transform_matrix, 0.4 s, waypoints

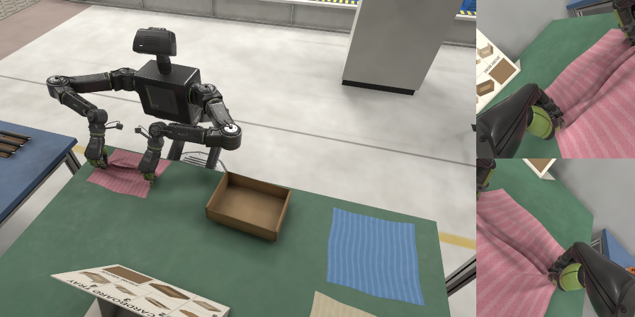R 473 -107 15, 1 0 -100, 98 20 1, 0, tips 15 38 125, 21 50 125, 4 48 126, -13 47 122, -28 49 109. L 462 123 14, 1 0 -100, -99 12 -1, 0, tips 16 -30 123, 21 -44 123, 4 -44 124, -12 -47 122, -28 -88 110. Base. Camera 1098 788 1014, -63 -25 -73, -35 94 -2
right matrix: -0.195 0.981 0.011 0.473 0.981 0.195 -0.002 -0.107 -0.004 0.010 -1.000 0.015; gripper: 0.000; thumb: 0.015 0.038 0.125; index: 0.021 0.050 0.125; middle: 0.004 0.048 0.126; ring: -0.013 0.047 0.122; little: -0.028 0.049 0.109
left matrix: -0.122 -0.992 0.010 0.462 -0.993 0.122 -0.001 0.123 0.000 -0.010 -1.000 0.014; gripper: 0.000; thumb: 0.016 -0.030 0.123; index: 0.021 -0.044 0.123; middle: 0.004 -0.044 0.124; ring: -0.012 -0.047 0.122; little: -0.028 -0.088 0.110
base: 0.000 0.000 0.000

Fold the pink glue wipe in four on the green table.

right matrix: -0.195 0.981 0.007 0.475 0.981 0.195 -0.003 -0.107 -0.004 0.007 -1.000 0.031; thumb: 0.021 0.081 0.100; index: 0.018 0.025 0.112; middle: 0.005 0.035 0.118
left matrix: -0.122 -0.993 0.009 0.465 -0.993 0.122 0.002 0.124 -0.003 -0.008 -1.000 0.030; thumb: 0.020 -0.068 0.105; index: 0.018 -0.025 0.113; middle: 0.005 -0.035 0.119; ring: -0.012 -0.048 0.122; little: -0.028 -0.089 0.110
